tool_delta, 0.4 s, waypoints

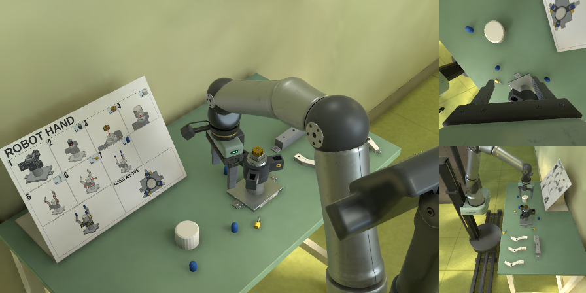R 14 919 972, 0 100 0, -40 0 92, 82. Base. Camera 1073, 0 65 76, 100 0 0

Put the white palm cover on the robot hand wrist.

R608458561500500458500 B500500500
